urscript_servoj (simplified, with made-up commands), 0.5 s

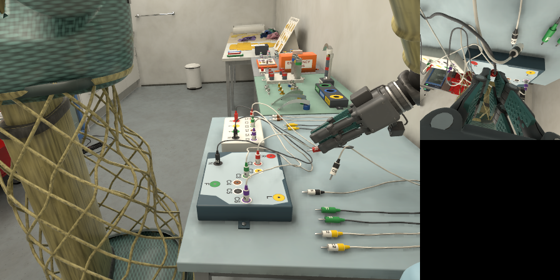R joints 98 50 43 86 -38 -83 41, 608 -364 134, -66 39 -64, -50 -87 -1, 11. Torso joints 821. Base. Camera 290 -896 424, 10 90 -43, 99 -15 -7
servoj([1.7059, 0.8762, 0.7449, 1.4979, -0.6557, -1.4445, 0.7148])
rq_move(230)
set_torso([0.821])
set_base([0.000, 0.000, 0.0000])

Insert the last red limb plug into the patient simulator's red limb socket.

servoj([1.9697, 0.9649, 0.6649, 1.8616, -0.9850, -1.1961, 0.9614])
rq_move(255)
set_base([0.000, 0.000, 0.0002])
